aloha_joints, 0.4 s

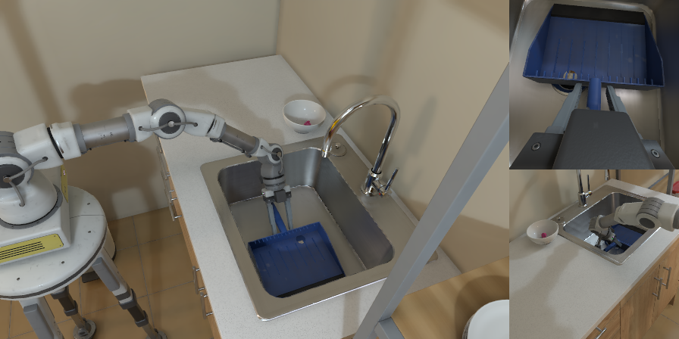R joints -10 86 -21 45 -17 56 109, 667 -113 782, 0 -57 -82, -100 1 -1, 44. Torso joints 357. Camera 295 -740 1768, 27 65 -71, 93 -35 4
[-0.175, 1.504, -0.359, 0.778, -0.294, 0.971, 1.897, 0.55, 0.357]

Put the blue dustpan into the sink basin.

[-0.211, 1.269, -0.341, 0.999, -0.336, 0.977, 1.881, 1.00, 0.358]
